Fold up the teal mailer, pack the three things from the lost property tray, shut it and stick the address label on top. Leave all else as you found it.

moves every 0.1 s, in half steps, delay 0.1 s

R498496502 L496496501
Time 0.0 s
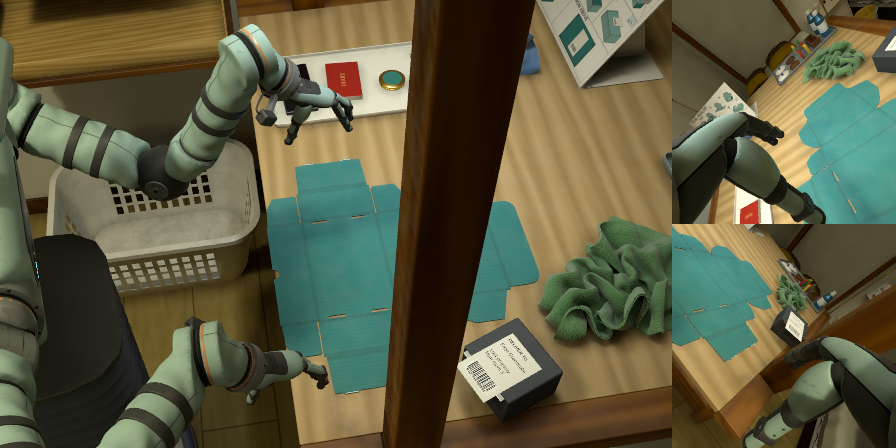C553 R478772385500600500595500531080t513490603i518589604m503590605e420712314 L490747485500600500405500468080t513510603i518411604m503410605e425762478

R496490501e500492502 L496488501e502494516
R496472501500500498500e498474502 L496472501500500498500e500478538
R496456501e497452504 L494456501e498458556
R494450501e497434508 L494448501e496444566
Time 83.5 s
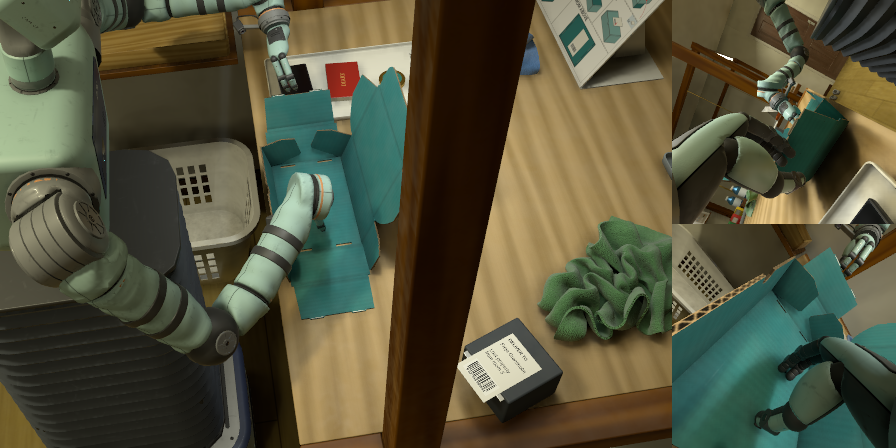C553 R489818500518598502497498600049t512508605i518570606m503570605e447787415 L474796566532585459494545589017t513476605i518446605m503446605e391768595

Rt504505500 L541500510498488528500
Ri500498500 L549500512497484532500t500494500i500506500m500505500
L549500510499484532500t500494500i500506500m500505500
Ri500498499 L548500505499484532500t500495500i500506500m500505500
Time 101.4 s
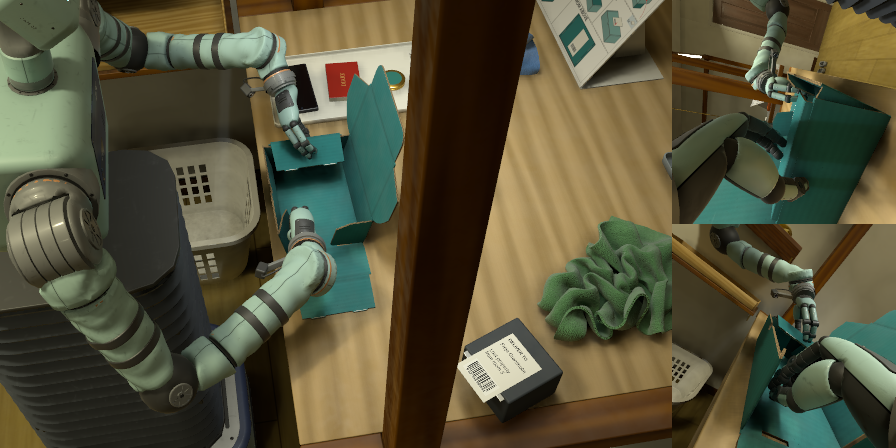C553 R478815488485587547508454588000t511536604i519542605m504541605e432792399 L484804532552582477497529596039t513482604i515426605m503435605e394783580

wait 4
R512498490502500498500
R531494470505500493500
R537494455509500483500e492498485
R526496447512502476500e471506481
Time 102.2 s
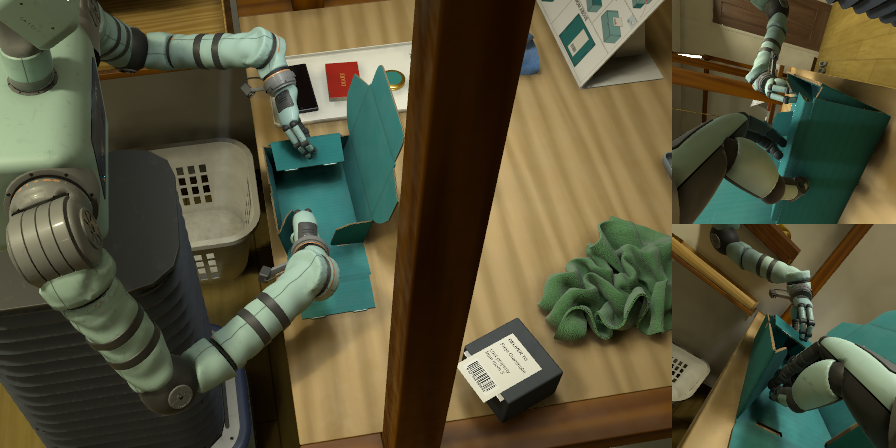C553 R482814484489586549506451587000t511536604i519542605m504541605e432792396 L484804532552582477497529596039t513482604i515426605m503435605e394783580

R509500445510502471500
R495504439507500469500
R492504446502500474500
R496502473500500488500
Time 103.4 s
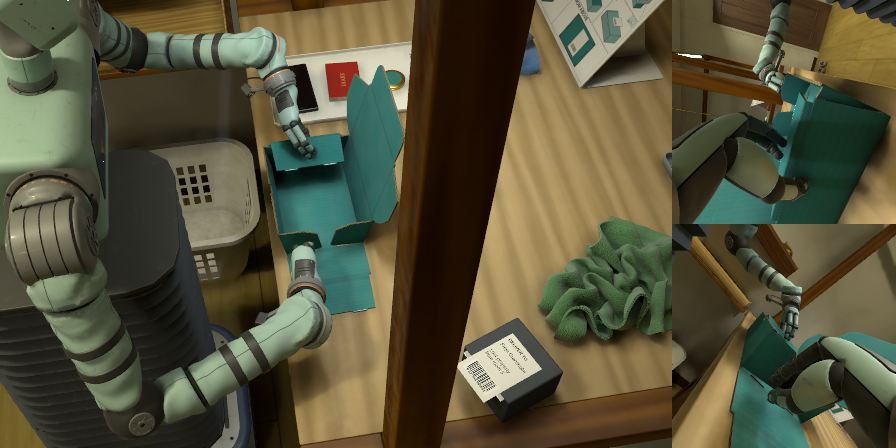C553 R483813468506581558501442581011t511528605i520552608m503551608e420793389 L484804532552582477497529596039t513482604i515426605m503435605e394783580

R509482479516512531500i499531495
R509482483514514530500t501483496i497516496m501516496
R506484487514514530500t501494498
R504484488516512531500i498503499
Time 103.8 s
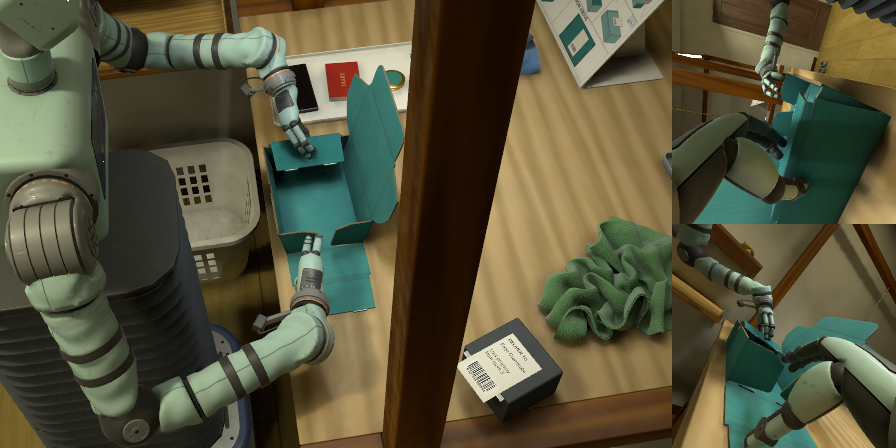C553 R484808463493573568526436572080t512490603i519588605m503588606e419792385 L484804532552582477497529596039t513482604i515426605m503435605e394783580

R505486493516512531500t501500500
R505486495516512529500m500501500
R502484498516514529500
R502484500514514530500
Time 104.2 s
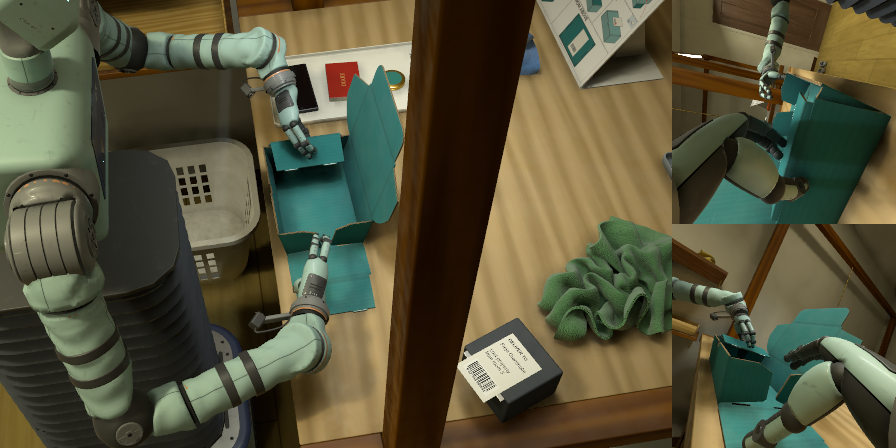C553 R484805462485563576544436562080t513489603i518589604m503589605e417792384 L484804532552582477497529596039t513482604i515426605m503435605e394783580

R502486500514512530500
R504486503516512531500
R503486505516514529500
R501488506516514529500
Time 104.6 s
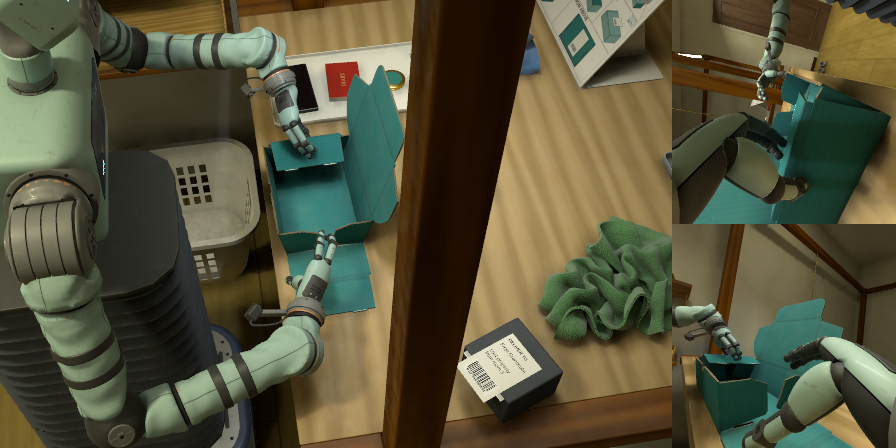C553 R484801463480549585567443548080t513490603i518589604m503590605e413792384 L484804532552582477497529596039t513482604i515426605m503435605e394783580

R499488506516512531500
R501488508514512530500
R500490512514512530500e478506511
R500492516516514531500e477508515
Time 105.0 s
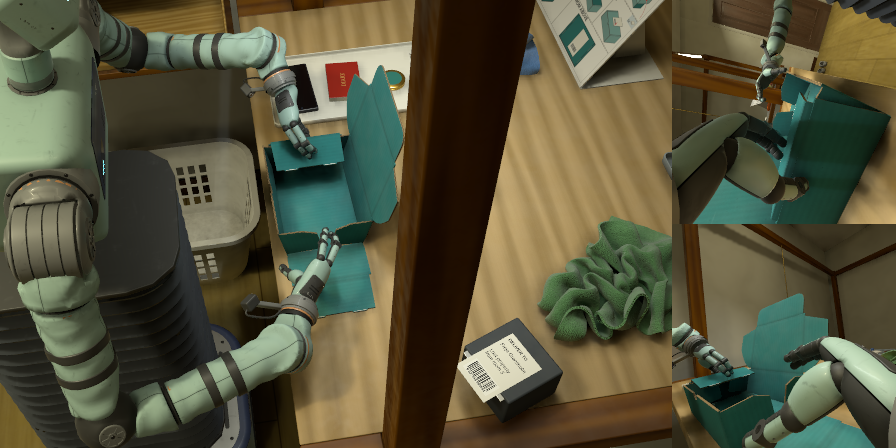C553 R483799464479536591581454537080t513490603i518589604m503590605e411792384 L484804532552582477497529596039t513482604i515426605m503435605e394783580

R498494524516514529500
R495498534514512528500
R493504547514512530500
R490510563516514531500
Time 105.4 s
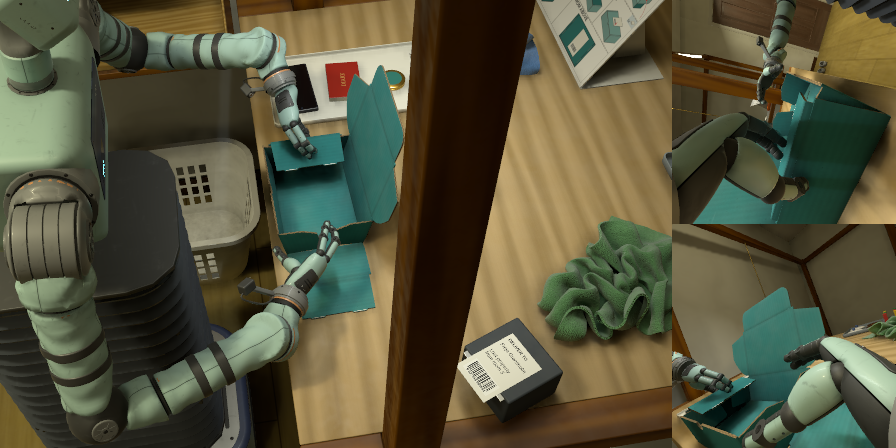C553 R482797471481521596592470525080t513490603i518589604m503590605e407794387 L484804532552582477497529596039t513482604i515426605m503435605e394783580

R491510559512512524500
R495506532
hold
hold
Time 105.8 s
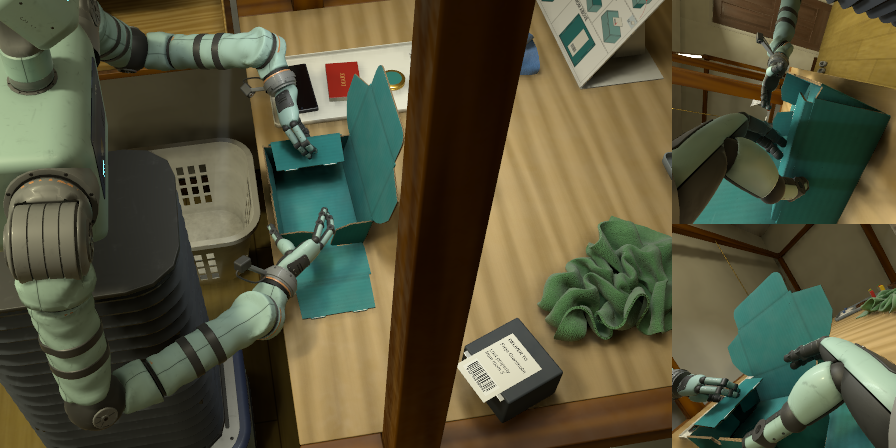C553 R480799480485512598597482517080t513490603i518589604m503590605e404796394 L484804532552582477497529596039t513482604i515426605m503435605e394783580

R504500499
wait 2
R506500499500500502500
hold
R504500501
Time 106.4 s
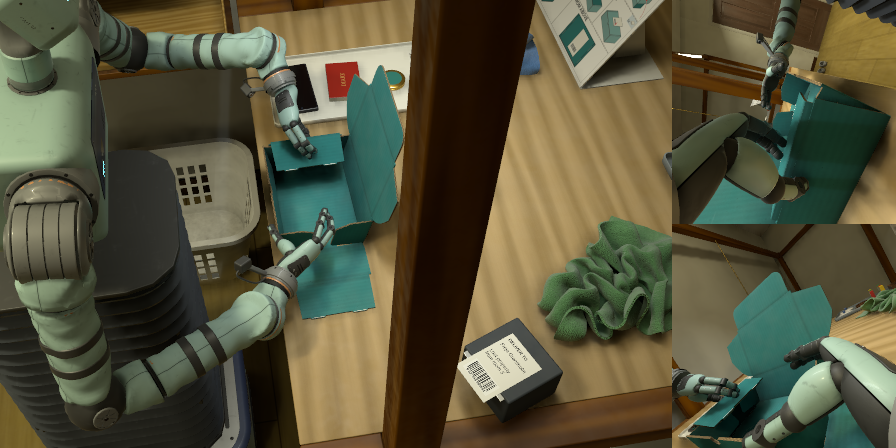C553 R480799480485512598597482517080t513490603i518589604m503590605e404796394 L484804532552582477497529596039t513482604i515426605m503435605e394783580

hold
hold
Rt499496499i502513494m500514497
Rt499488495i502511495m500520493
Rt499485493i502511494m500519493
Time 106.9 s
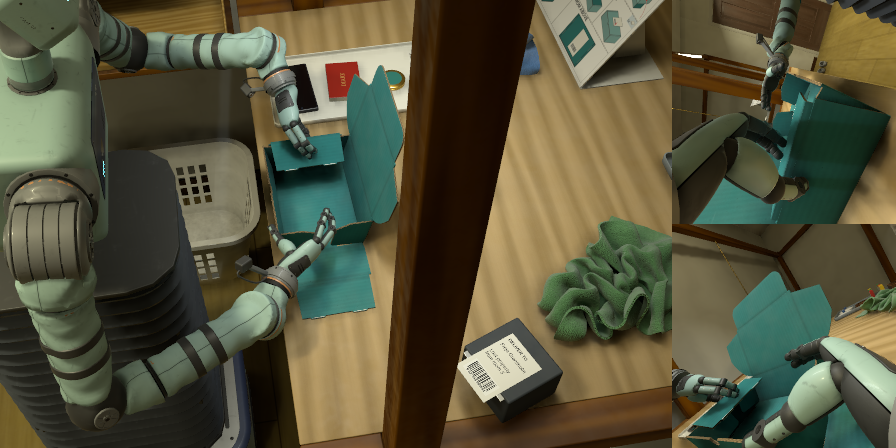C553 R480799480485512598597482517080t513488603i519595602m503597604e404796394 L484804532552582477497529596039t513482604i515426605m503435605e394783580

Rt499488494i501510494m500514494
Ri501510493m500509496
Ri501509493m500506497
Ri501507494
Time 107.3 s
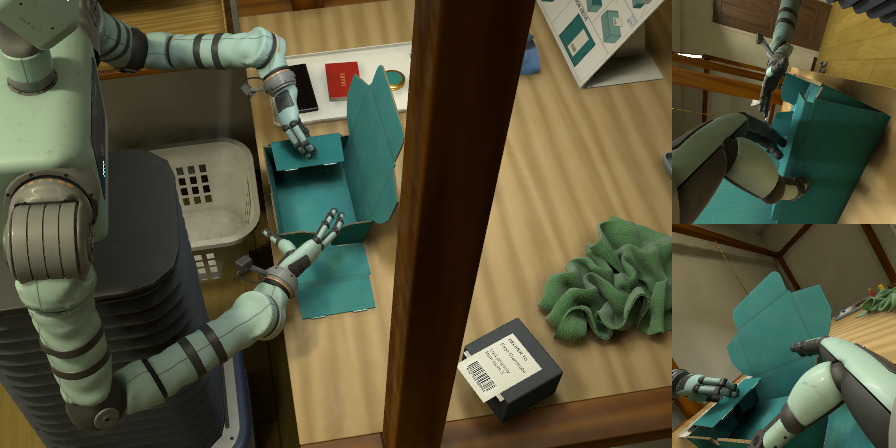C553 R480799480485512598597482517080t512477598i520606595m503615597e404796394 L484804532552582477497529596039t513482604i515426605m503435605e394783580

hold
hold
R508504501 L506514499t501484496i501518499m501508499
R514506502 L506510499t500494499i501513500m501503500
R516506502 L506508499t500505500i501507500m501497500
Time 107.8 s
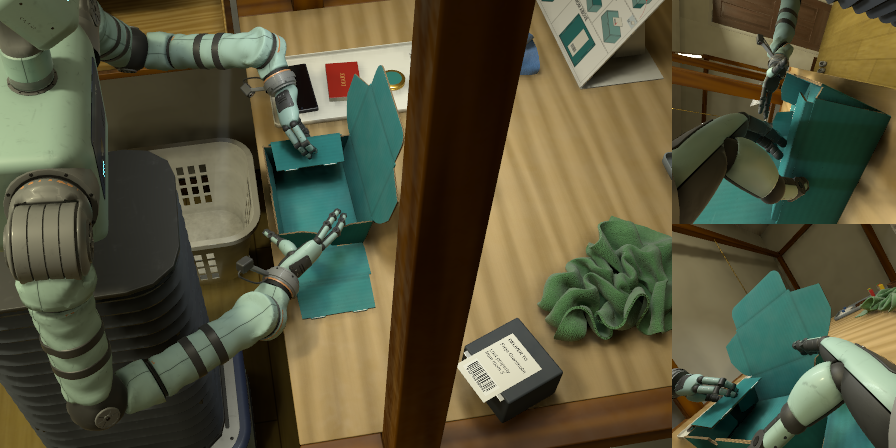C553 R481800481485512598597482517080t512477597i521609593m503617596e405796394 L484804532552582477497529596039t513482604i515426605m503435605e394783580

R514506502 L506504499t499509500i501504500m501495500
R512506502 Lt499509500i502505500m501494501
R508506501 Lt499507500i502506500m500496501
R506508501 Lt500503500i502507500m500499500
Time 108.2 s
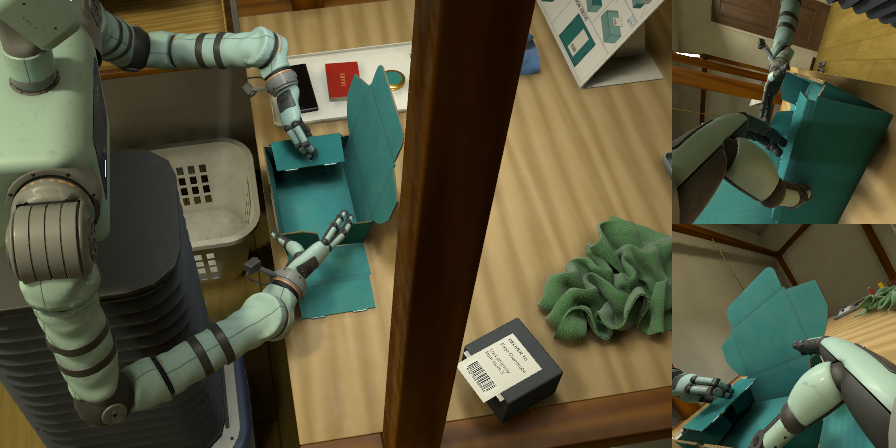C553 R484801481485512598597482517080t512476597i521609593m503617596e406797396 L485804532551583478497528596050t513490604i516426605m504430605e394783581

R504508501t499497498 Li502508500
R500506500t497497497 Lt500499501
R498506500t497497497 Lt500499500i503509500
R494508501t498498498 Li503510500
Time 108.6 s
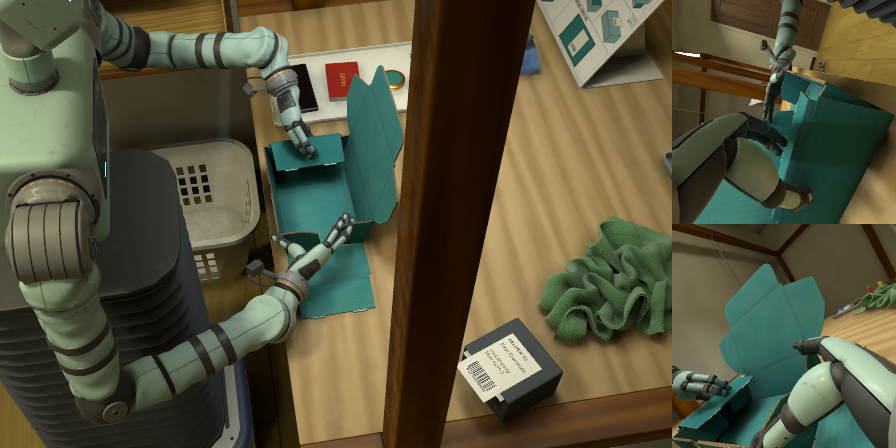C553 R484803481485512598597483517080t511473595i521609593m504617596e406797397 L485804532551583478497528596051t513492605i517426605m504430605e394783581

R492508501t500500501 Li503510501
R492506499m498500501 Li502511501
R492506497t501500500m495498502 Li502512500
R492508499m492496504 Li502512500
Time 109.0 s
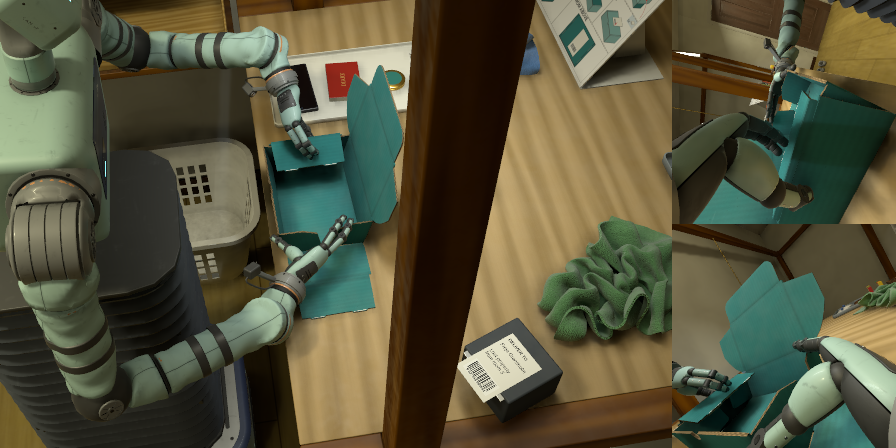C553 R483805481485512598597482517080t512478598i521609593m507620594e405798398 L485804532551583478496528596050t513491604i517427605m504430605e394783581

R492508499m489492505 Li502513499
R494506499t500499499m487489506
Ri500502498m484488506 Li502513499
Rm485488504 Li502514499
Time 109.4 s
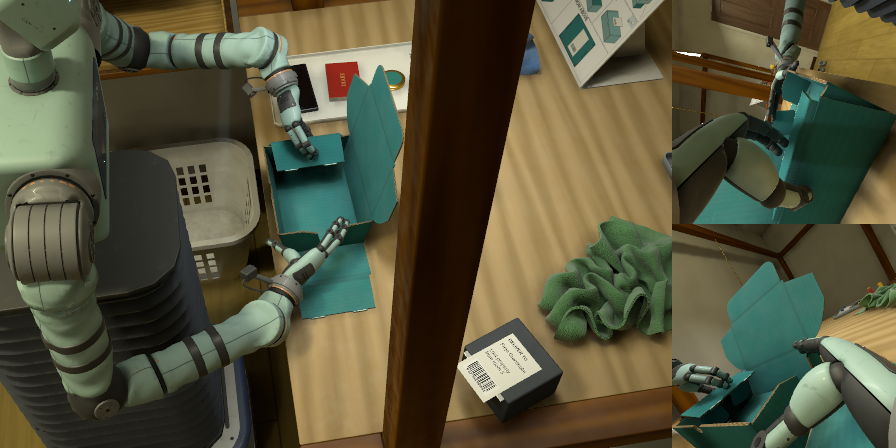C553 R482805481485512598597480517080t512474595i521609593m506616596e403798399 L485804532551583478496528596049t513491604i517428605m504430605e394783580

Rm485491503
Rm485494502 Li502514499
Rm484498500 L499502504i502515499
Rm484501499 L499498504
L499496504i502515499
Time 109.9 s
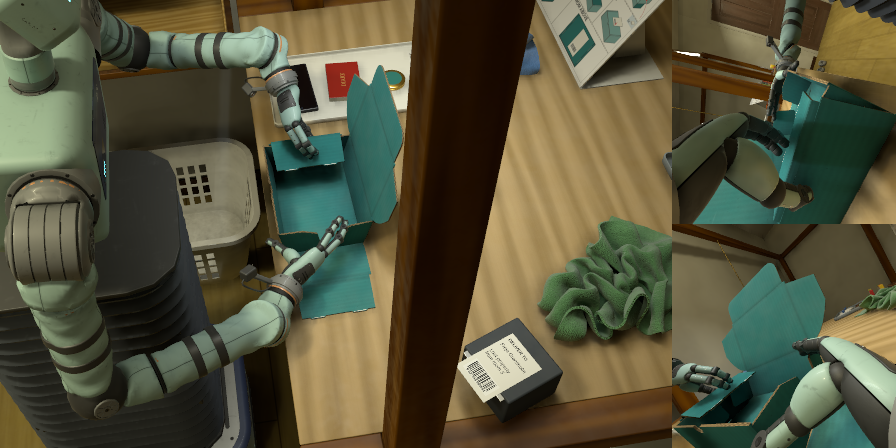C553 R482805481486512598596479517080t512474596i520609593m503617596e403798399 L485803532551583478496528596048t513491604i518430605m504430605e395783581

Rm484499500 L499494504
Rm485498501
Rm487497501 Li500505499
Rm504499500 Li501500500
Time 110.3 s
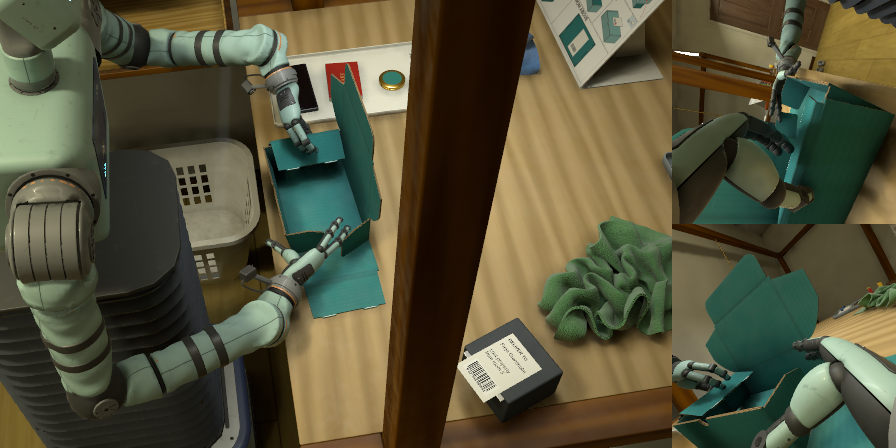C553 R482806481485512598597481517080t512474595i520609593m489616596e403798399 L485803532551583479496527596043t513492604i520441605m504430605e395782581

Rm512500500 Li500498500
Rm512502499 Li500495501
Rm508502499 Li500494501
Li500493500
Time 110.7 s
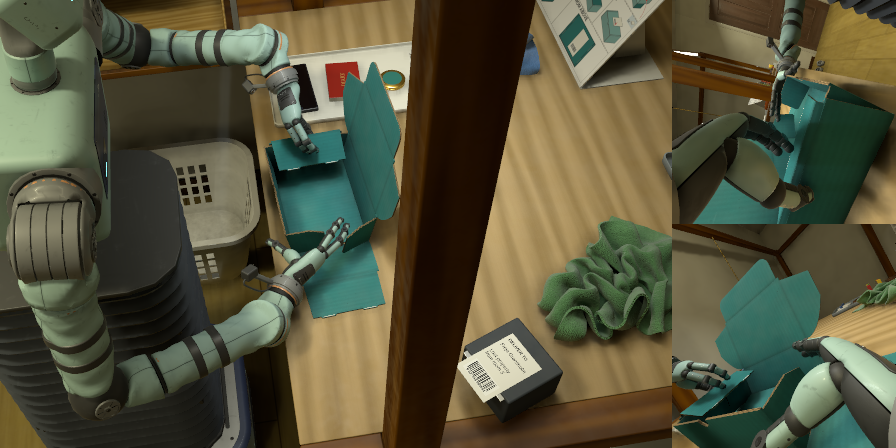C553 R482806481485512598597482517080t512474596i520609593m502617596e403798398 L485803532551583479496527596045t513491604i520437605m504430605e395782582

Li499494500
Rm501500500 Li498494500
L496500499
Li498497500
